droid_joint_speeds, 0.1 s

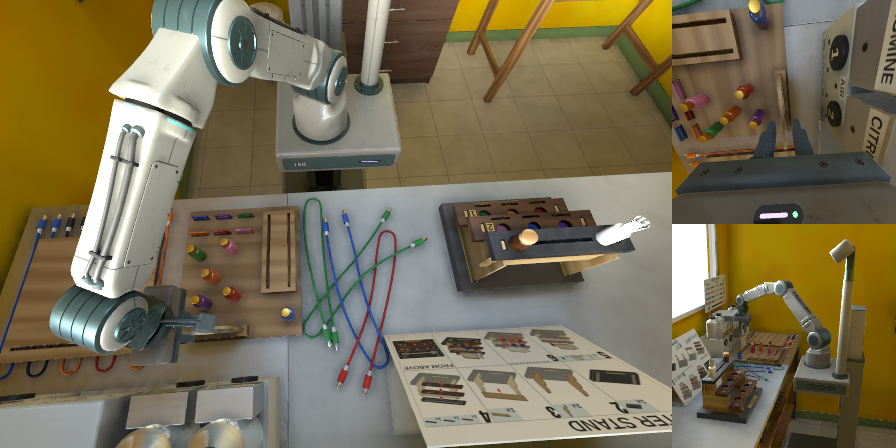R joints 29 41 7 74 -5 65 -112, 613 -262 158, 0 -1 -100, 100 1 0, 22. Torso joints 500. Base. Camera 669 1 740, -40 3 -92, 6 100 1

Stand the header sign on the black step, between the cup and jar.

[0.01, 0.03, 0.00, 0.07, -0.01, -0.09, 0.00, 0.80, -0.001, 0.000, 0.000, 0.00]
